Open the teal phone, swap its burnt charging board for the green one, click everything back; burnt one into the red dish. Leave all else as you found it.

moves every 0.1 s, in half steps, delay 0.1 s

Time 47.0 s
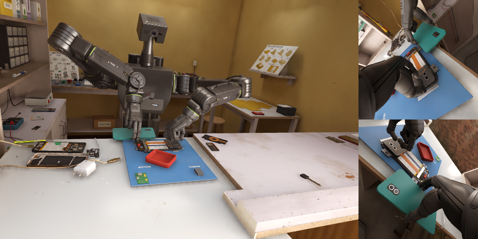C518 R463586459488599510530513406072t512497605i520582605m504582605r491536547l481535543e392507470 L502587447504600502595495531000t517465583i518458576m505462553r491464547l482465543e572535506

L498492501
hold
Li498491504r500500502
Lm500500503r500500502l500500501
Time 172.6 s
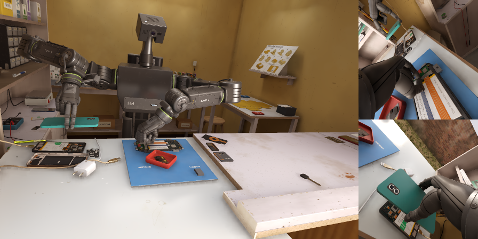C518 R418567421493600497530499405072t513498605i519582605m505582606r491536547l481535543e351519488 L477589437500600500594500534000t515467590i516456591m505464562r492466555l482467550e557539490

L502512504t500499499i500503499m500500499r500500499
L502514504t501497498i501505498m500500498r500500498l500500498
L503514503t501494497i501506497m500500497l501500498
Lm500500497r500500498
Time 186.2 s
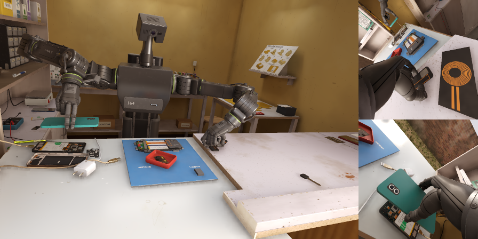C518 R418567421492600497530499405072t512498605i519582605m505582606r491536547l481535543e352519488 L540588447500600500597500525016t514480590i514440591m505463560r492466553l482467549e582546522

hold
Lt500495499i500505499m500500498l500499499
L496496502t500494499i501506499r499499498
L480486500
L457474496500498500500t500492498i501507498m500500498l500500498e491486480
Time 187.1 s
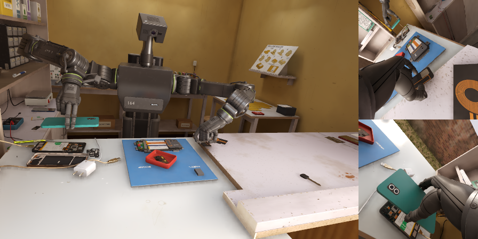C518 R418567421492600497530499405072t512498605i519582605m505582606r491536547l481535543e352519488 L527584445500600500596500527016t514480591i514440592m505463556r491464549l482466545e579542515

L365490483500494500500
L365494483499494503500e451482430
L363498484499494503500t501489496m500500498r500500499l500500499
L365502483499494503500
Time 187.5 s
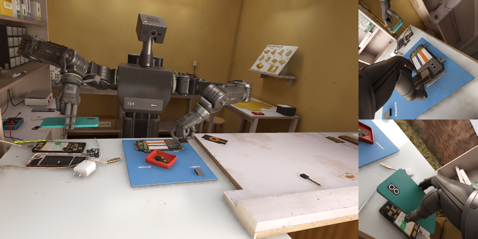C518 R418567421492600497530499405072t512498605i519582605m505582606r491536547l481535543e352519488 L505582441500600500595499531016t514480591i515440592m505462554r491464548l482465544e571539503

L367508484498494501500
L374512484498494501500e428484433
L395518488498494501500e435492443
L421520492498494501500e447496457
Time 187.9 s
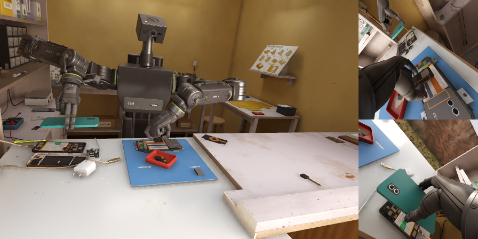C518 R418567421492600497530499405072t512498605i519582605m505582606r491536547l481535543e352519488 L483584438500600500594500534016t514480591i515440592m505462553r491464547l481465543e560537492

L455516495e468502475
L480508500
hold
L501500502
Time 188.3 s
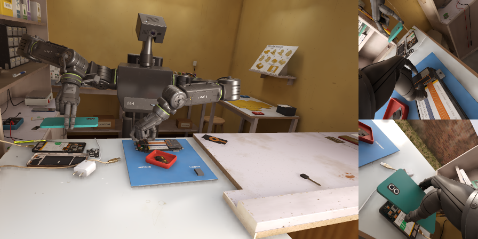C518 R418567421492600497530499405072t512498605i519582605m505582606r491536547l481535543e351519488 L475586437500600500593500536016t514480591i515440592m505462553r491464547l481465543e556537489

hold
hold
L501506502
L501514502
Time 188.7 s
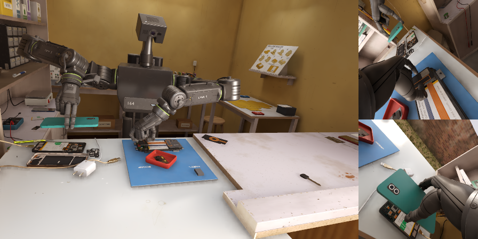C518 R418567421493600497530499405072t512498605i519582605m505582606r491536547l481535543e351519488 L474586437500600500593500536016t514480591i515440592m505462553r491464547l481465543e556537489

L501514502500498500500
L499510503
hold
Lt501492498i501508497
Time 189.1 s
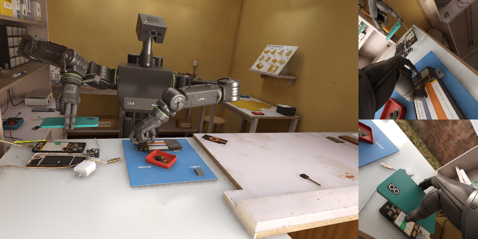C518 R418567421492600497530499405072t512498605i519582605m505582606r491536547l481535543e351519488 L474588437500600500593500537016t514480591i515440592m505462553r491464547l481465543e556538489

L501500502t500497499i500503499
Lt500501500i500499500
Li500498500
L501500502t500502500i500497500
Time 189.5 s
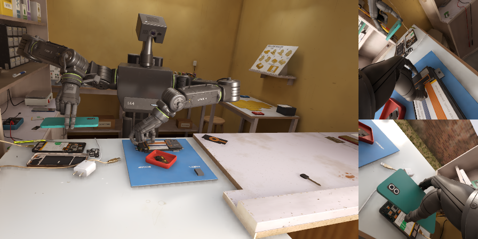C518 R418567421493600497530499405072t512498605i519582605m505582606r491536547l481535543e351519488 L474589437500600500593500537017t514481591i515440591m505462553r491464547l481465543e556538488

Lt500503500i500497500
Lt500504500i500497500
Lt499503500i499498500m500501504r500501503l500500501
Li499499500m500502506l501502504
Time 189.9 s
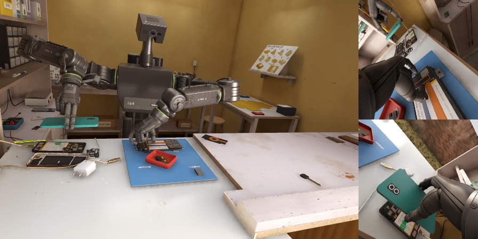C518 R418567421493600497530499405072t512498605i519582605m505582606r491536547l481535543e351519488 L474589437500600500593500537022t514484591i515436592m505463553r492464548l481465543e556538488

Lm500501507r500503504l500501503
Lm500500505r500501505l501502504
Lm500499504
Ll501501502
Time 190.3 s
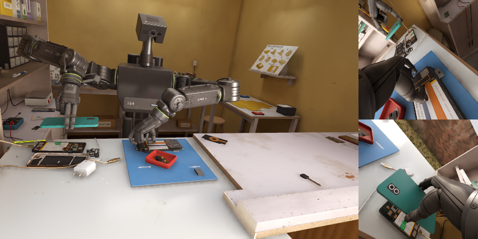C518 R418567421493600497530499405072t512498605i519582605m505582606r491536547l481535543e351519488 L474589437500600500593500537022t513485591i514436591m505464560r492467553l482467547e556538488

Lr500500502l500500501
Lm500500501l500500501
L501492502l500500501
L501482502
L501478502t501495500i500505500l500500501
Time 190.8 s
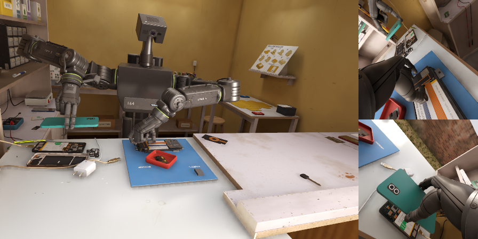C518 R418567421493600497530499405072t512498605i519582605m505582606r491536547l481535543e351519488 L474588437500600500593500537022t513485591i514436591m505463562r492467555l482468549e556538488

L502484499
L504492498i500505500
Li501505500
L503502501t500498500i501505500
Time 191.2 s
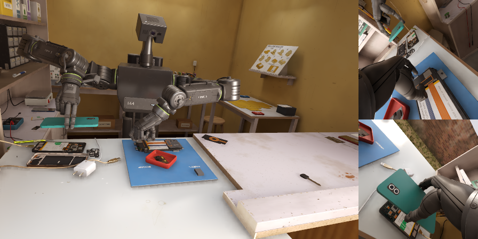C518 R418567421493600497530499405072t512498605i519582605m505582606r491536547l481535543e351519488 L475586436500600500593500537015t514480591i514442592m505463562r492467555l482468550e556537489

L501508502i501505500
L501514502t500497500i500505500
L499514503t500497500i500505500
L501512502t500496500i500505500
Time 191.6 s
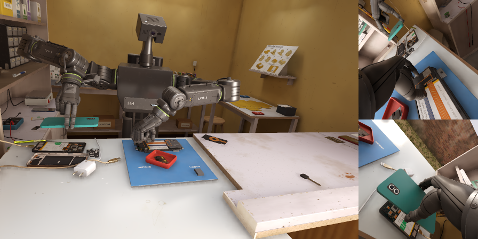C518 R418567421493600497530499405072t512498605i519582605m505582606r491536547l481535543e351519488 L475588436500600500593500537009t514477591i515448592m505463562r492467555l482468550e555538488

L501510502t500496500i500505500
L502512504i500505500
L502516504t500497500i500504501
L502520504t500497500i500504501
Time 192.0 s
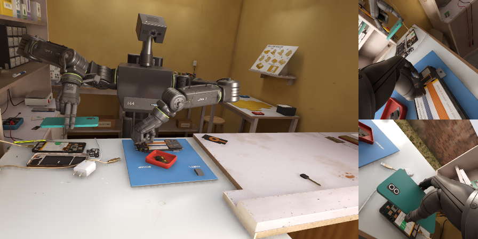C518 R418567421493600497530499405072t512498605i519582605m505582606r491536547l481535543e351519488 L474588436500600500593500537003t514474590i515453591m505463562r492467555l482468550e555539488

L503524501t501497500i501504501
L503524503t501496501
Li500503501
Lt500496501i500503501
hold
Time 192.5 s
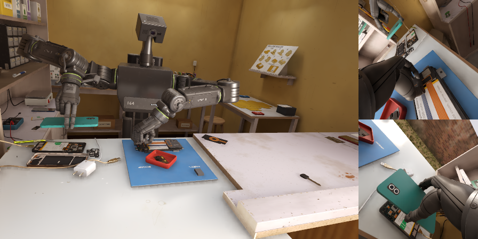C518 R418567422493600496530499405072t512498605i519582605m505582606r491536547l481535543e352519488 L474589436499600499593501537000t514471590i516455590m505463562r492467555l482468550e555539488

Lt501496501
hold
Lt501497501i500498502
Lt501497501
L503520503
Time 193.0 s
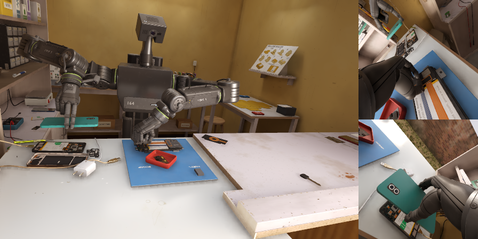C518 R418567421493600497530499405072t512498605i519582605m505582606r491536547l481535543e352519488 L474589436499600499593501537000t514468589i516454590m505463562r492467555l482468550e555539488

L501508502t500498501i499498502
L502496504t500506501i498494502e498488501
L519482509500494500500t500513502i498487502
L543472519500486500500t500522501i497479501
